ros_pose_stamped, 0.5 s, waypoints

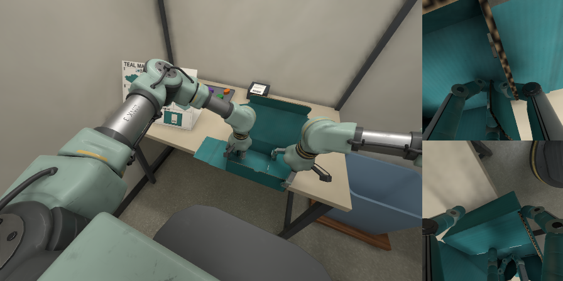R 519 -82 76, 19 6 -98, -51 86 -4, 101, tips 0 -58 147, 51 30 147, -51 29 147. L 566 117 15, 17 0 -99, -24 97 -4, 0, tips 0 10 142, 6 -3 143, -4 -3 142. Base. Camera 96 34 592, 62 29 -73, 42 -91 0
right_pose: {position: {x: 0.5187, y: -0.0820, z: 0.0762}, orientation: {x: -0.264, y: 0.959, z: 0.004, w: 0.099}}
right_gripper: {position: 0.1012}
right_thumb: {thumb_x: 0.0000, thumb_y: -0.0576, thumb_z: 0.1467}
right_index: {index_x: 0.0513, index_y: 0.0303, index_z: 0.1468}
right_middle: {middle_x: -0.0508, middle_y: 0.0293, middle_z: 0.1467}
left_pose: {position: {x: 0.5660, y: 0.1169, z: 0.0148}, orientation: {x: -0.124, y: 0.989, z: -0.009, w: 0.084}}
left_gripper: {position: 0.0000}
left_thumb: {thumb_x: 0.0000, thumb_y: 0.0102, thumb_z: 0.1420}
left_index: {index_x: 0.0058, index_y: -0.0032, index_z: 0.1428}
left_middle: {middle_x: -0.0041, middle_y: -0.0029, middle_z: 0.1417}
base: {forward: 0.0000, left: 0.0000, turn_left: 0.000}

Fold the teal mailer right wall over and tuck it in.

right_pose: {position: {x: 0.5198, y: -0.0923, z: 0.0655}, orientation: {x: -0.372, y: 0.928, z: -0.018, w: 0.019}}
right_gripper: {position: 0.0867}
right_thumb: {thumb_x: 0.0000, thumb_y: -0.0577, thumb_z: 0.1467}
right_index: {index_x: 0.0472, index_y: 0.0263, index_z: 0.1468}
right_middle: {middle_x: -0.0501, middle_y: 0.0287, middle_z: 0.1472}
left_pose: {position: {x: 0.5644, y: 0.1177, z: 0.0066}, orientation: {x: -0.121, y: 0.989, z: -0.008, w: 0.080}}
left_gripper: {position: 0.0084}
left_thumb: {thumb_x: 0.0000, thumb_y: -0.0027, thumb_z: 0.1346}
left_index: {index_x: -0.0148, index_y: 0.0089, index_z: 0.1260}
left_middle: {middle_x: 0.0137, middle_y: 0.0079, middle_z: 0.1278}
base: {forward: -0.0001, left: 0.0001, turn_left: 0.000}
